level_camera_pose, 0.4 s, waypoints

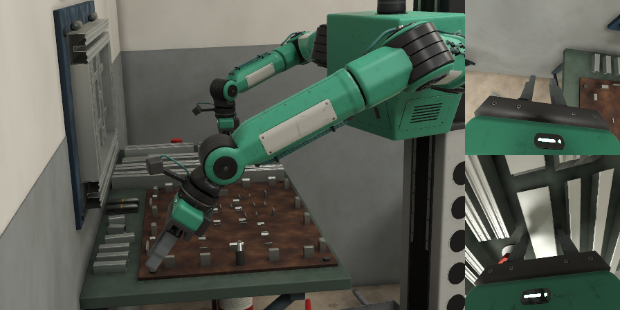R -40 555 2126, 0 100 1, -7 -1 100, 63. L -150 461 1077, -58 81 -2, -3 0 100, 31. Base. Camera 563, -1 26 97, 100 4 0
R490639781500600501493499600063 L462615519442581498497500600031 B500500500

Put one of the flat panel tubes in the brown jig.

R490637782500600500493500600041
